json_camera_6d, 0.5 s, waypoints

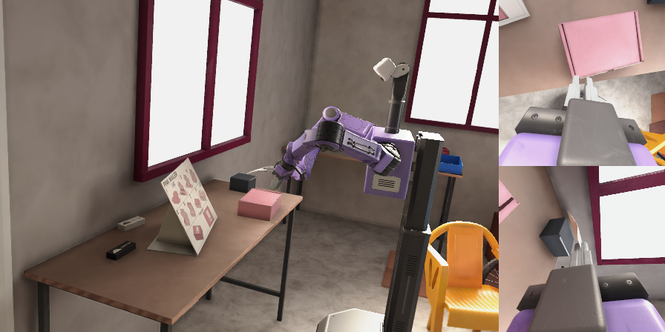R 90 16 2381, -81 -7 58, -4 -98 -17, 0. L 115 91 2062, -39 74 55, 64 -21 74, 12. Base. Camera 731, 9 -97 -23
{"right": {"position": [0.090, 0.016, 2.381], "rotation": [-0.585, 0.161, -0.795, -0.039, -0.985, -0.170], "gripper": 0.000}, "left": {"position": [0.115, 0.091, 2.062], "rotation": [-0.661, -0.643, 0.388, 0.641, -0.215, 0.737], "gripper": 0.012}, "base": [0.000, 0.000, 0.000]}

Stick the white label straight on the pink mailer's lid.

{"right": {"position": [0.122, 0.067, 2.224], "rotation": [-0.513, 0.208, -0.833, -0.126, -0.978, -0.167], "gripper": 0.000}, "left": {"position": [0.060, 0.063, 2.120], "rotation": [-0.145, -0.622, 0.769, 0.979, 0.021, 0.201], "gripper": 0.012}, "base": [0.000, 0.000, 0.000]}
